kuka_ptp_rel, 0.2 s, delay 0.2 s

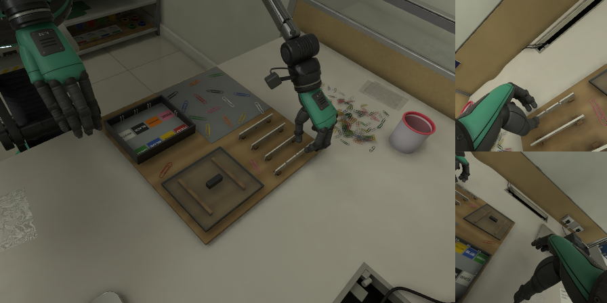R joints 115 28 -84 125 -112 97 -86, 432 9 206, 0 0 -100, 100 0 0, 96, tips 15 -12 123, 21 106 124, 4 106 125, -13 107 122, -28 104 102. L joints -52 123 41 74 99 -32 20, 660 431 60, -1 0 -100, -100 -6 1, 17, tips 15 -31 124, 24 -62 125, 6 -63 125, -10 -40 66, -21 -39 59. Torso joints 161. Camera 892 -104 609, -43 49 -75, 64 76 13

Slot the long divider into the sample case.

L: GRIP(17.0)
